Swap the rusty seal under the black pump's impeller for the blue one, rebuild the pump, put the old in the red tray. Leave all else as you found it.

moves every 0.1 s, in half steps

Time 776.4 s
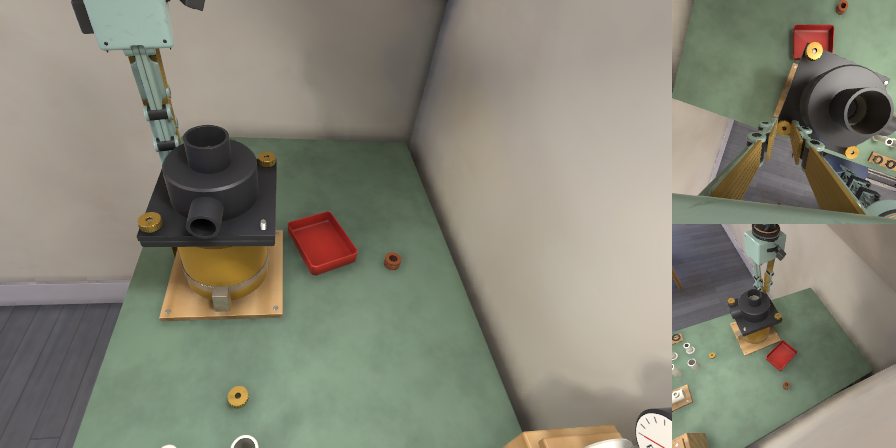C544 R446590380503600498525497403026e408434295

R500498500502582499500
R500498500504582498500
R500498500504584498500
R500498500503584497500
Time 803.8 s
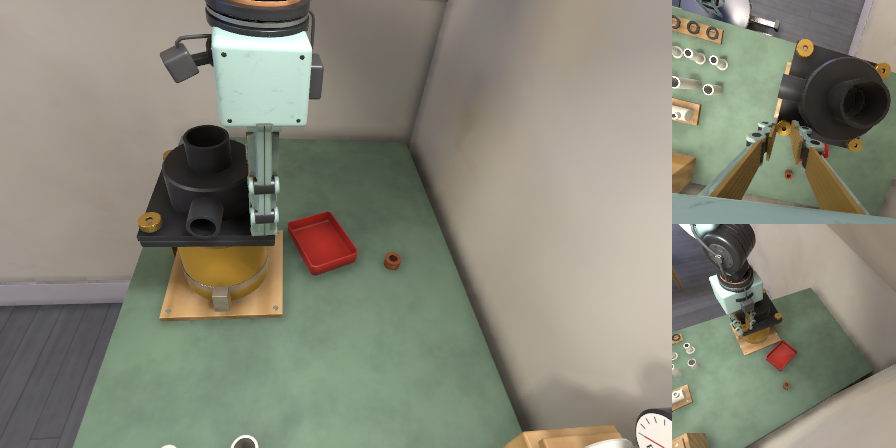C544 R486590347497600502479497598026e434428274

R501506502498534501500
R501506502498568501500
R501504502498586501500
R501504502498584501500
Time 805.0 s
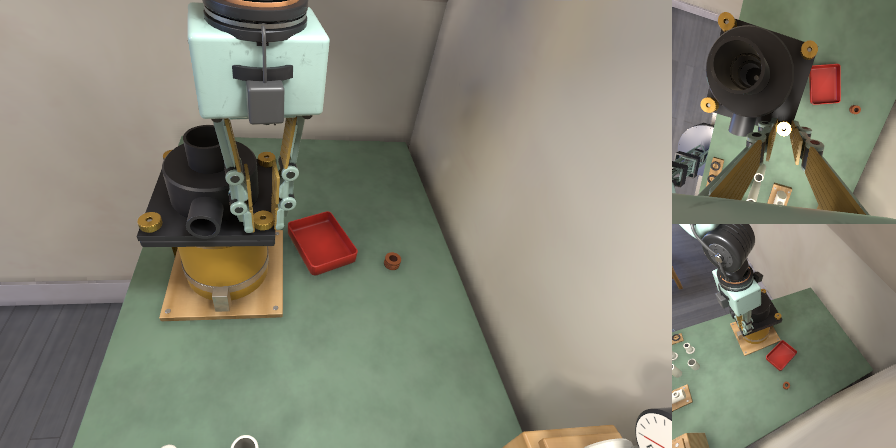C544 R486590347498600503598502519026e434428274

R500502500497586503500
R500502500497584503500
R500502500497584503500
R500502500499586503500
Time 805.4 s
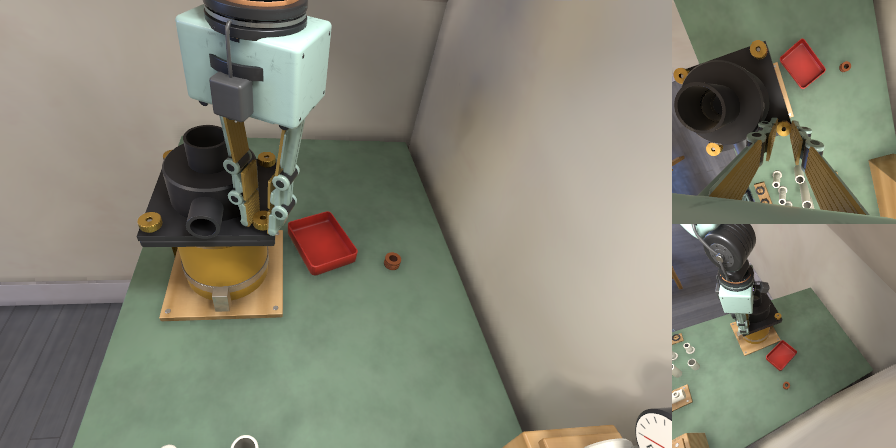C544 R486590347498600502591503459026e434428275

R500502500499586503500
R500502500499584503500
R500502500499582503500
R500502500499584503500
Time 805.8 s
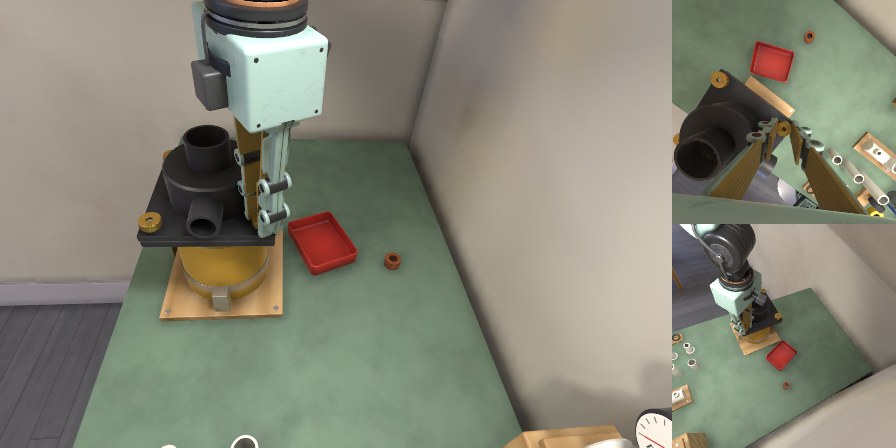C544 R487590347498600502551503414026e434428275

R500502500499584503500
R500502500497584503500
R500502500497584503500
R500500500499586503500
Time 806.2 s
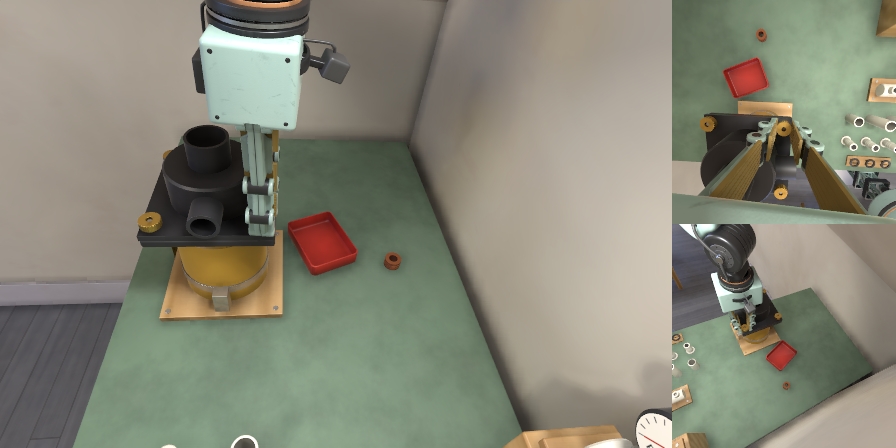C544 R487590347497600502493502400026e434429275

R500500500498584501500
R500500500497584503500
R500500500497582503500
R500500500499584503500
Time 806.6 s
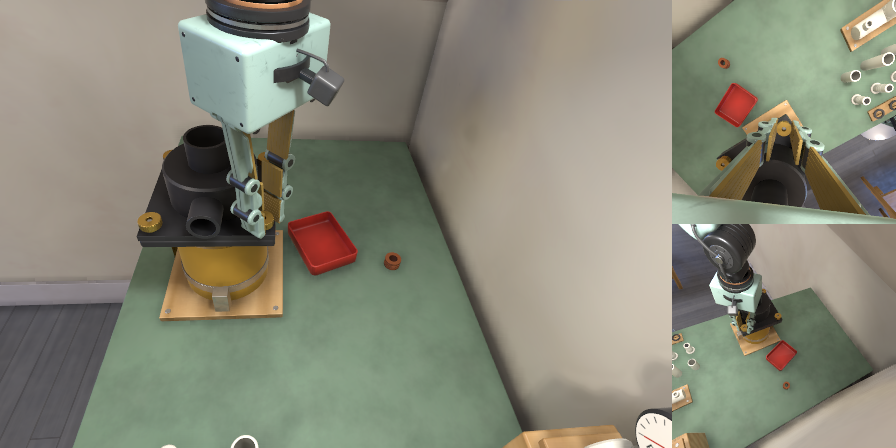C544 R487590347497600502438500422026e434429274

R501500502496584502500
R501500502497584503500
R501500502497584503500
R501500502499584503500
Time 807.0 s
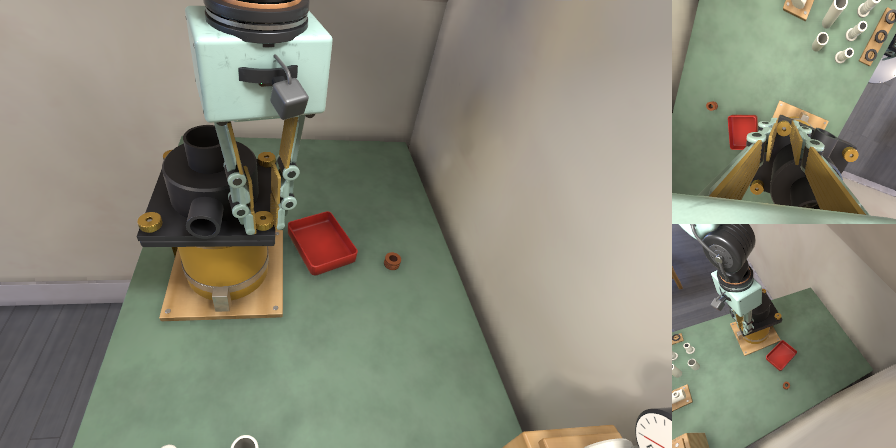C544 R486591347498600502407499465026e434428275

R501500502497566503500
R501500502499534503500
hold
hold
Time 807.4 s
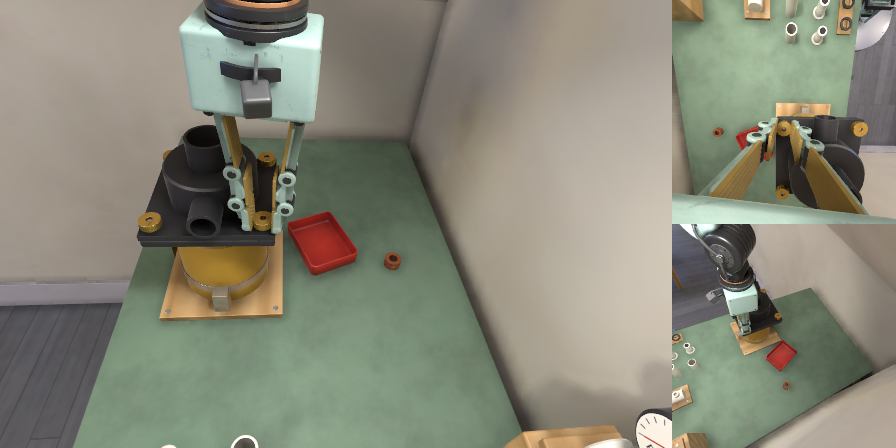C544 R486591347498600502400498502026e434429275

R501500502501500502510
R501500502501500502509
hold
hold
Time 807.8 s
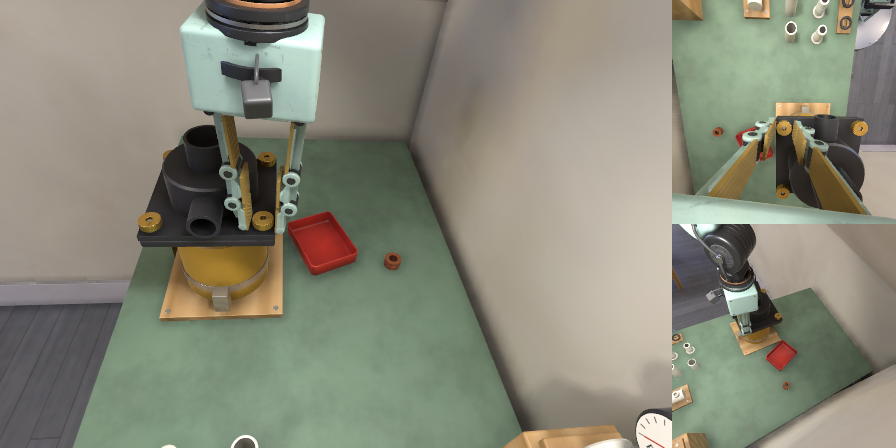C544 R486591347497600502400497502035e434429275

R500498500500494500500
R500486500502466499500
R500476500502434499500
R500474500502416499500
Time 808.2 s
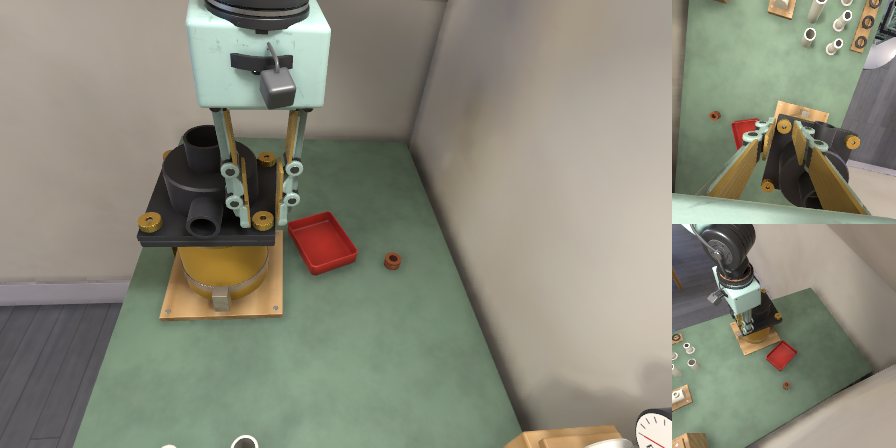C544 R487587347497600502404498472035e433427274

R500482500502414499500
R500490500502414499500
R500496500504416498500
R500500500503416497500
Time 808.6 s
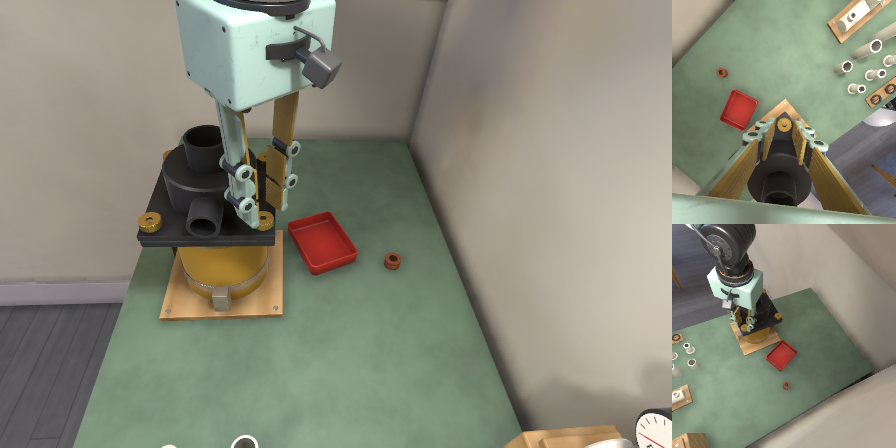C544 R486585347497600502433500426035e433426273

R499500498501416497500
R500498500501416497500
R501500502502416499500
R500498500502416499500
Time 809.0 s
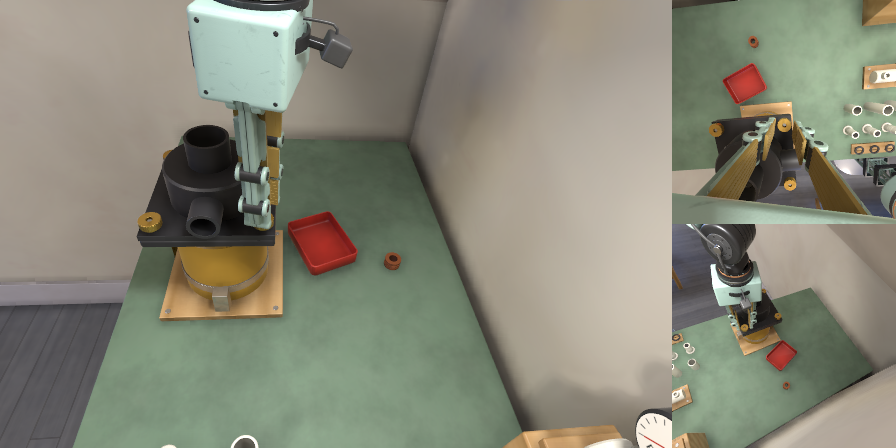C544 R486585347497600502487502401035e432426273

R500500500502416499500
R500500500504414498500
R500500500504416498500
R500500500503416497500
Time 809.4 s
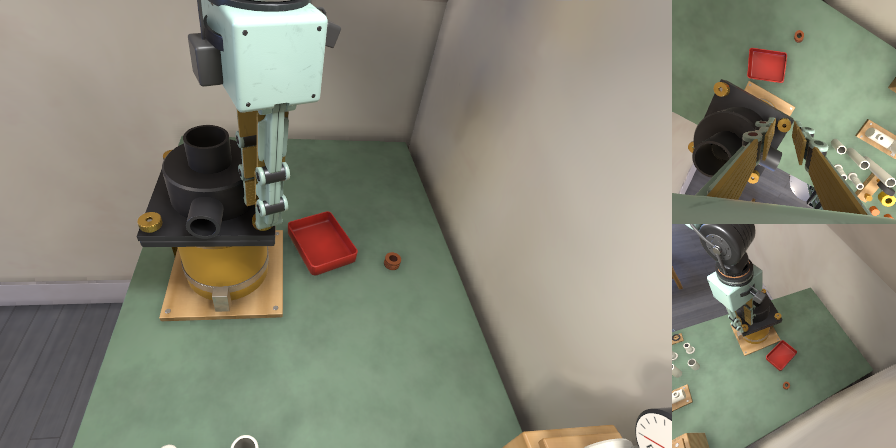C544 R486585347497600502553504415035e433426273

R500500500501416497500
R500500500501414497500
R500498500502416499500
R500498500502416499500
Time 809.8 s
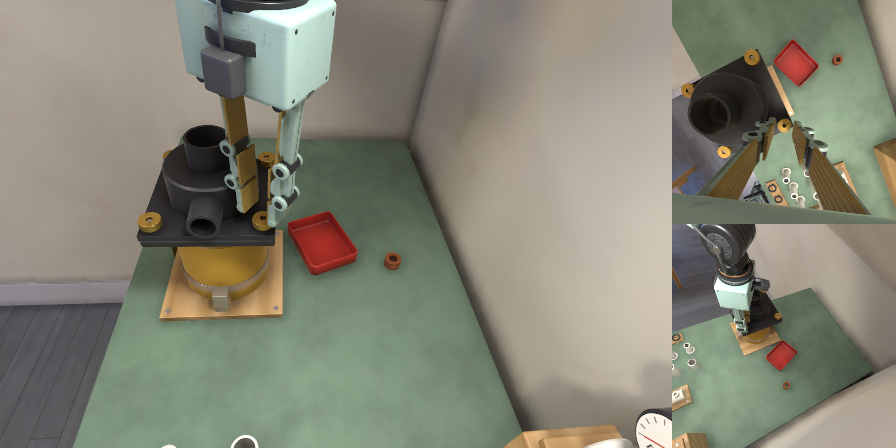C544 R486585347497600502592503461035e432426273

R500500500504416498500
R500500500504416498500
R500500500501416497500
R500498500501416497500
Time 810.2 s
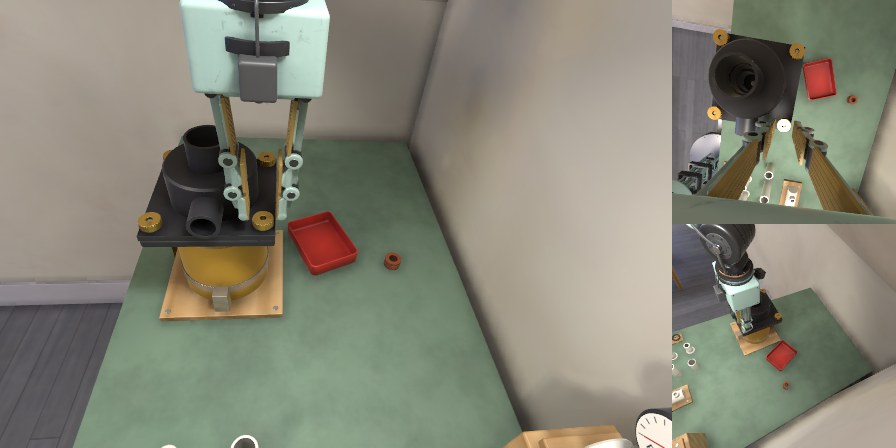C544 R486585347497600502598502521035e432426273

R500500500502414499500
R502498499504416498500
R500500500504416498500
R498504501504416498500
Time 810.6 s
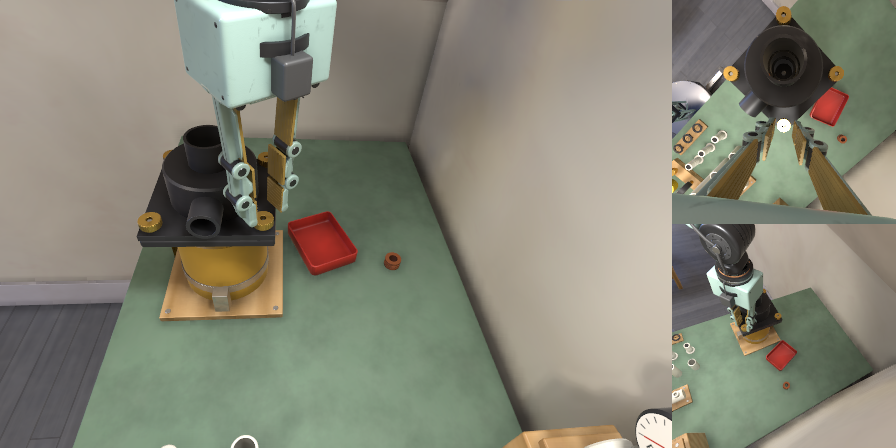C544 R486585347497600502574500568035e432426272

R500508500501416497500
R502516499501414497500
R500522500502416499500
R500526500502426499465
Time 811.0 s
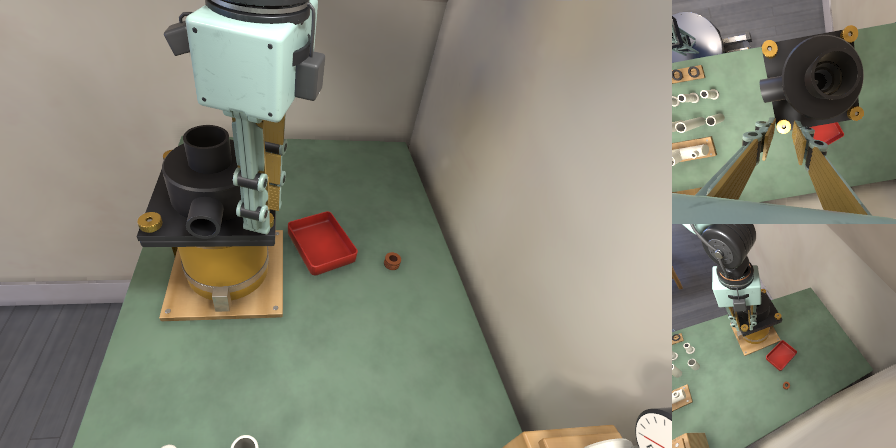C544 R487588347497600502514499599035e433427274

R500518500502456499500
R498504501502484499500
hold
hold
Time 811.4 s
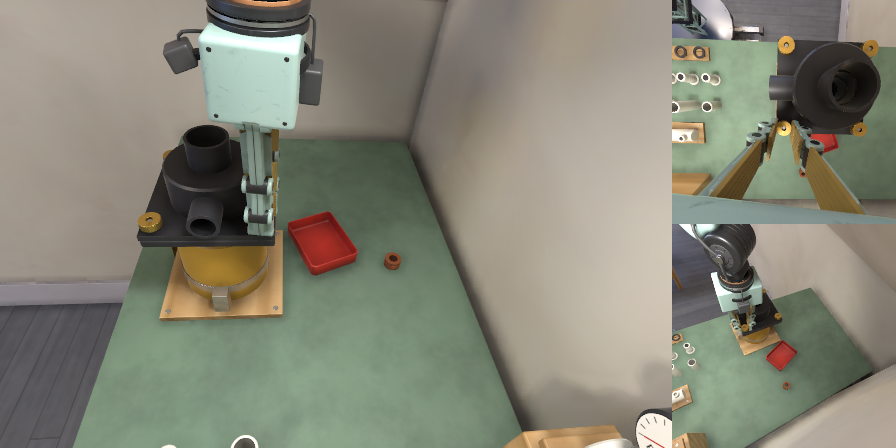C544 R486590347497600502501498600026e434429274

hold
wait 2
R500496500500534500500
R500498500498568501500
R500498500498584501500
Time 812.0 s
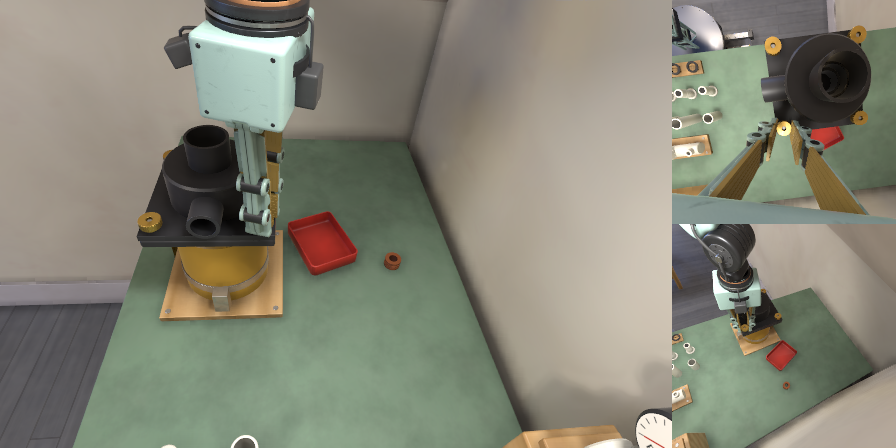C544 R486590347497600502524498597026e434428274

R501498502497584503500
R501496502497584503500
R501498502497584503500
R500498500496584502500
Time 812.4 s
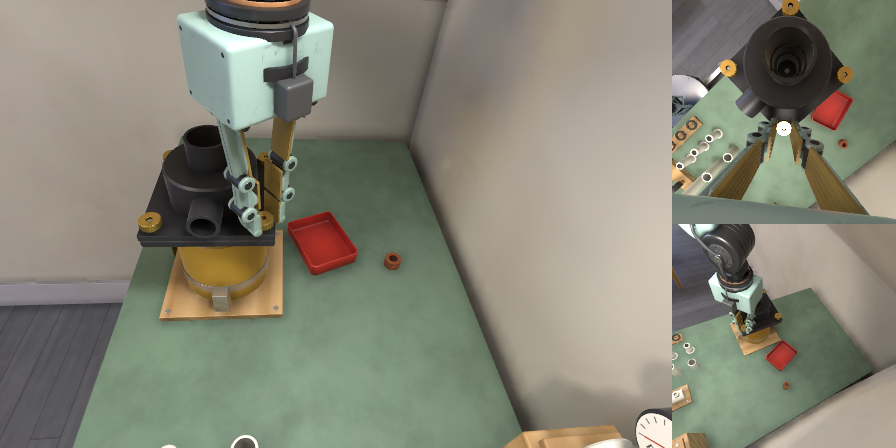C544 R486590347497600503575500566026e434428274

R500498500496584502500
R500498500497584503500
R500498500497584503500
R501498502498584505500
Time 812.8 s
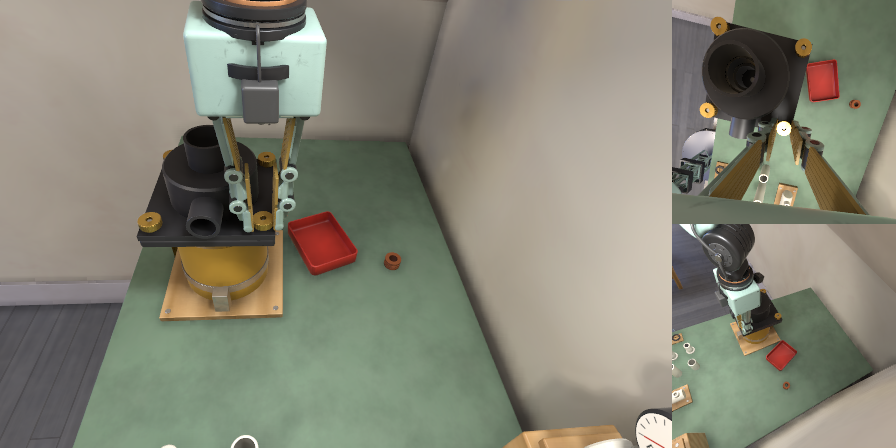C544 R486590347498600502599501512026e433428274

R500498500497584503500
R500498500499584503500
R500498500499582503500
R500498500500582504500
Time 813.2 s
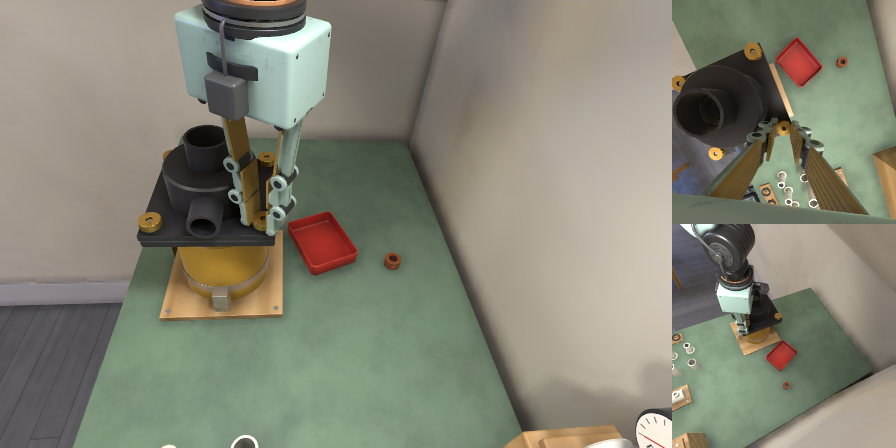C544 R486590347498600502588502453026e433428275

R500498500500584504500
R500498500499584503500
R500498500497584503500
R500498500497584503500
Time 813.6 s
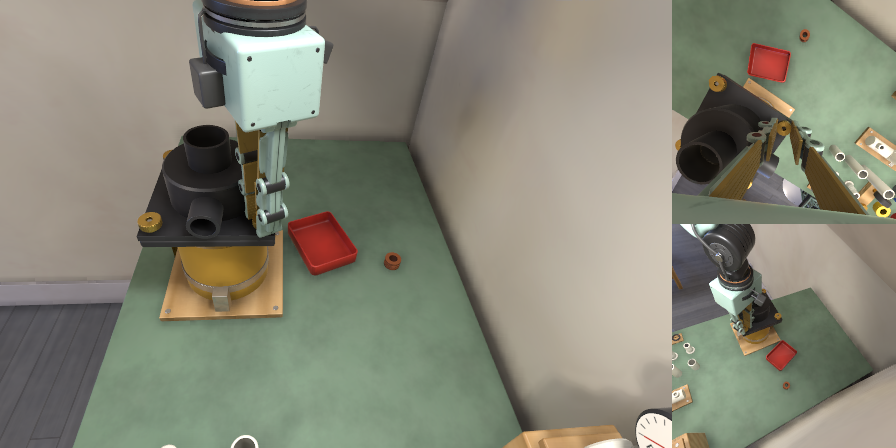C544 R486590347498600502546503411026e434428275

R500498500499584503500
R500498500498582501500
R500498500499582503500
R500498500499584503500
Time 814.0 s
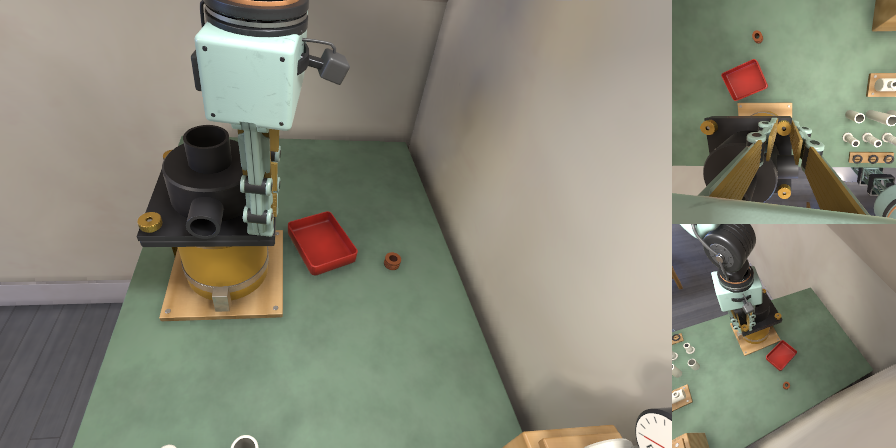C544 R486590347497600502488502401026e434428274

R500498500499584503500
R501498502496584502500
R501498502497584503500
R501498502497584503500
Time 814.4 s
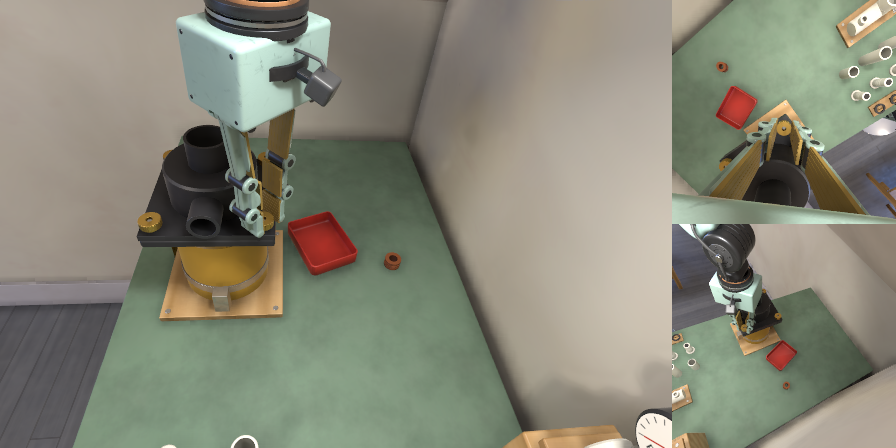C544 R486590347498600502433500426026e434428274

R500498500499584503500
R501498502496582502500
R501498502497582503500
R501498502497582503500
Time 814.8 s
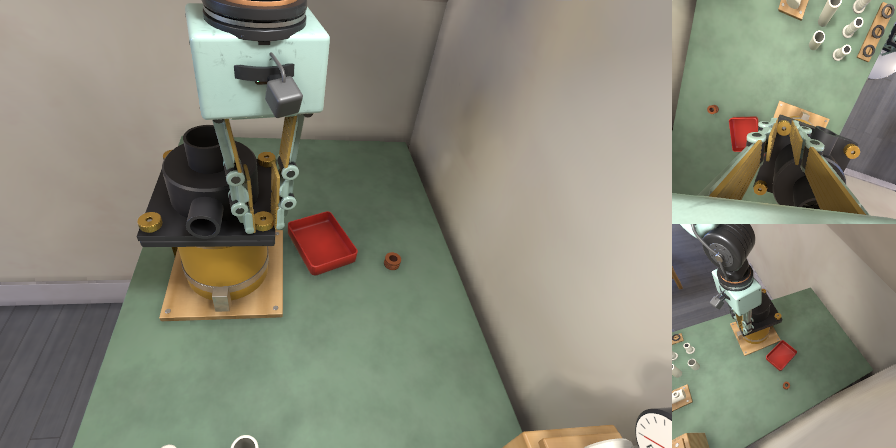C544 R486590347498600502403499476026e433428275

R501498502499556503500
R501498502501524502500
hold
R501498502501500502500
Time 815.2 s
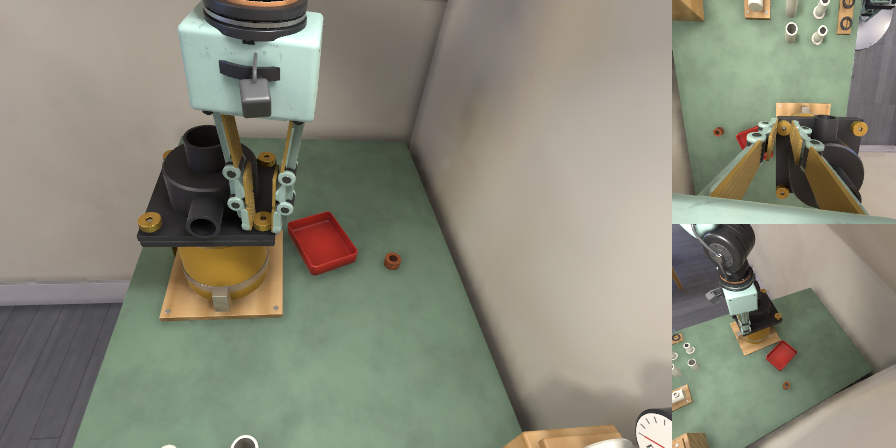C544 R486590347498600502400498502026e434428274

hold
hold
R501498502501498502510
R501498502501498502509
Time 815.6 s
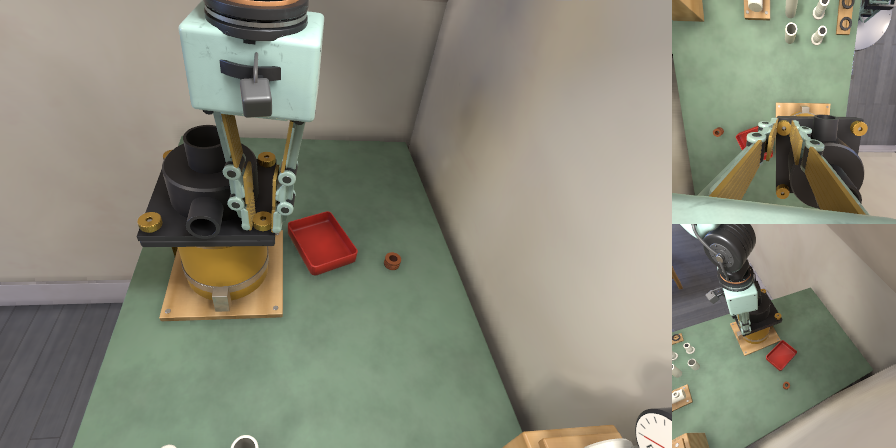C544 R486590347498600502400498502027e434428275

hold
hold
R500500500500498500500
R500490500502472499500
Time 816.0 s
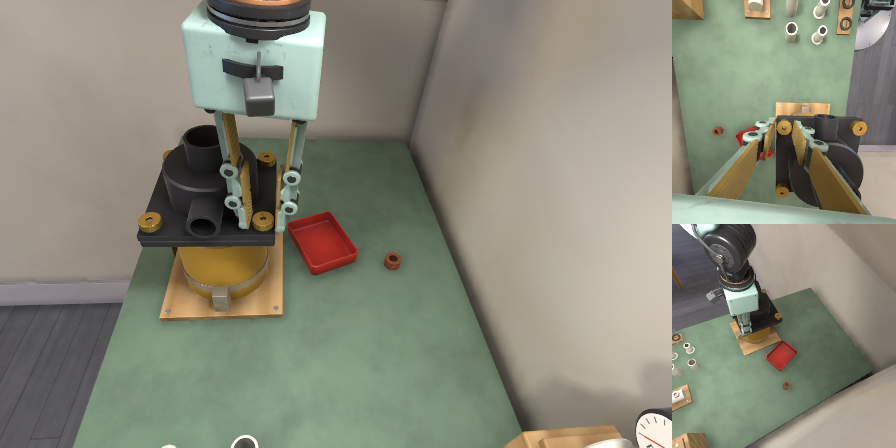C544 R487590347497600502400497501035e434429275

R500478500502440499500
R499474498502420499500
R500482500501416497500
R500490500501416497500
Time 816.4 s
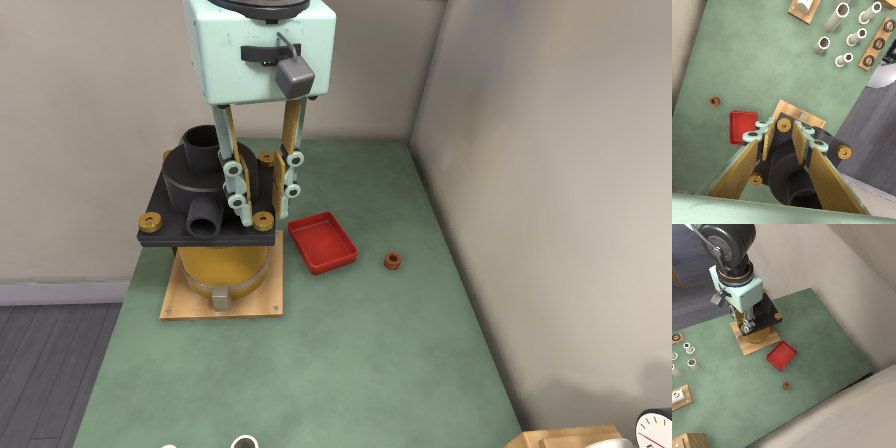C544 R486586347497600502412499453035e433426273

R500494500502416499500
R500498500502414499500
R500500500504416498500
R500500500504416498500
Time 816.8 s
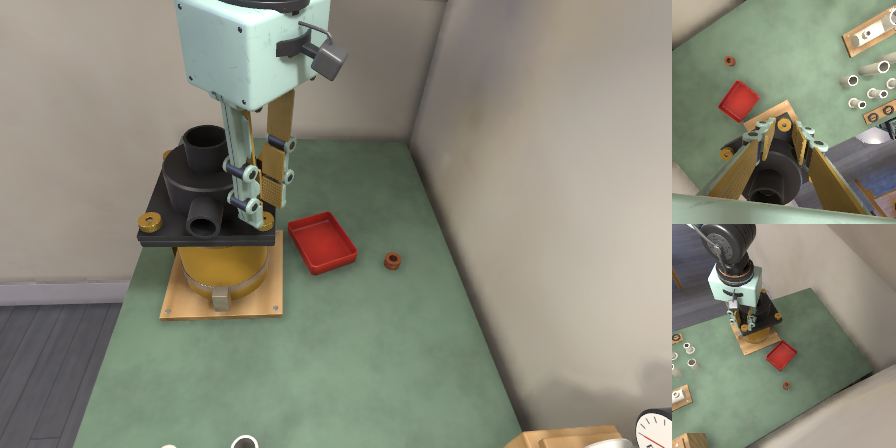C544 R486585347497600502455501411035e432426273

R502500499502416499500
R500500500501414497500
R498500501501416497500
R500500500504416498500
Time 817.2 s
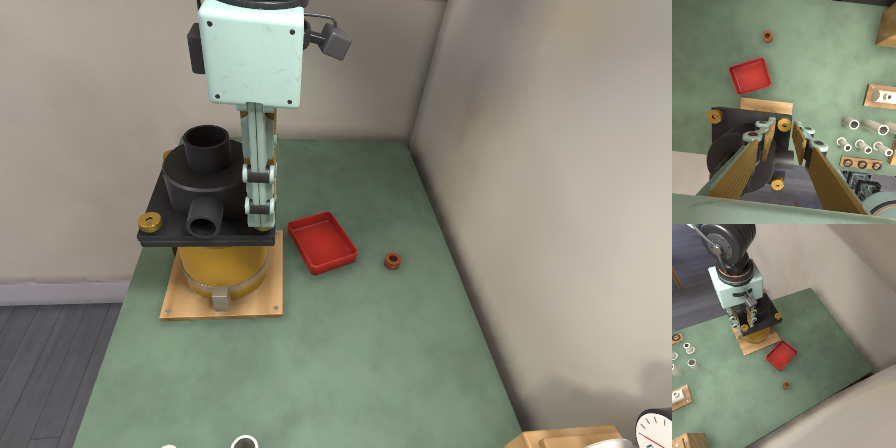C544 R486585347498600502514502401035e432426273

R502500499504416498500
R500500500502416499500
R498498501501416497500
R501500502501416497500
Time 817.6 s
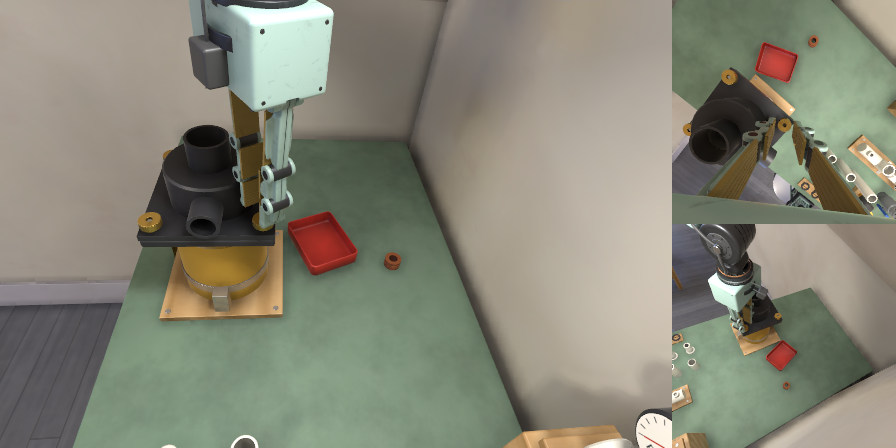C544 R486585347497600502568503427035e432426273

R499500498504414498500
R500500500504414498500
R500500500502416499500
R500500500501416497500
